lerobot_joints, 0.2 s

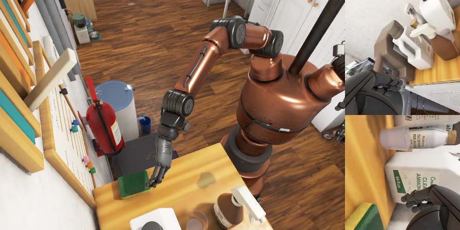R joints 19 47 5 58 -6 18 -70, 723 -389 89, 41 -46 -79, 81 58 8, 80, tips 13 -7 104, 18 86 105, 3 86 105, -11 86 102. L joints -38 22 -7 78 -36 61 39, 514 19 300, 0 0 -100, -100 0 0, 81, tips 13 10 103, 18 -89 104, 3 -89 105, -11 -90 102. Torso joints 443. Camera 965 -249 739, -56 -20 -80, -38 93 4
{"right_j1.pos": 19.0, "right_j2.pos": 47.1, "right_j3.pos": 5.5, "right_j4.pos": 57.8, "right_j5.pos": -5.9, "right_j6.pos": 18.0, "right_j7.pos": -70.0, "right_grip.pos": 99, "right_thumb_x.pos": 12.5, "right_thumb_y.pos": -6.8, "right_thumb_z.pos": 104.4, "right_index_x.pos": 17.8, "right_index_y.pos": 85.6, "right_index_z.pos": 105.4, "right_middle_x.pos": 3.3, "right_middle_y.pos": 86.0, "right_middle_z.pos": 105.3, "right_ring_x.pos": -10.5, "right_ring_y.pos": 85.8, "right_ring_z.pos": 102.2, "left_j1.pos": -38.3, "left_j2.pos": 21.9, "left_j3.pos": -6.8, "left_j4.pos": 77.9, "left_j5.pos": -36.5, "left_j6.pos": 60.7, "left_j7.pos": 38.5, "left_grip.pos": 100, "left_thumb_x.pos": 12.6, "left_thumb_y.pos": 10.3, "left_thumb_z.pos": 103.3, "left_index_x.pos": 17.8, "left_index_y.pos": -89.0, "left_index_z.pos": 104.3, "left_middle_x.pos": 3.4, "left_middle_y.pos": -89.5, "left_middle_z.pos": 105.3, "left_ring_x.pos": -10.6, "left_ring_y.pos": -90.1, "left_ring_z.pos": 102.1, "t1.pos": 443.2}

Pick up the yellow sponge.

{"right_j1.pos": 19.5, "right_j2.pos": 48.1, "right_j3.pos": 6.0, "right_j4.pos": 57.0, "right_j5.pos": -5.9, "right_j6.pos": 17.3, "right_j7.pos": -70.6, "right_grip.pos": 99, "right_thumb_x.pos": 12.6, "right_thumb_y.pos": -7.0, "right_thumb_z.pos": 104.6, "right_index_x.pos": 17.7, "right_index_y.pos": 85.8, "right_index_z.pos": 105.6, "right_middle_x.pos": 3.3, "right_middle_y.pos": 86.0, "right_middle_z.pos": 105.3, "right_ring_x.pos": -10.6, "right_ring_y.pos": 85.9, "right_ring_z.pos": 102.2, "left_j1.pos": -38.3, "left_j2.pos": 21.8, "left_j3.pos": -6.8, "left_j4.pos": 77.9, "left_j5.pos": -36.4, "left_j6.pos": 60.8, "left_j7.pos": 38.5, "left_grip.pos": 100, "left_thumb_x.pos": 12.6, "left_thumb_y.pos": 10.3, "left_thumb_z.pos": 103.3, "left_index_x.pos": 17.8, "left_index_y.pos": -89.0, "left_index_z.pos": 104.3, "left_middle_x.pos": 3.4, "left_middle_y.pos": -89.5, "left_middle_z.pos": 105.3, "left_ring_x.pos": -10.6, "left_ring_y.pos": -90.1, "left_ring_z.pos": 102.1, "t1.pos": 443.3}
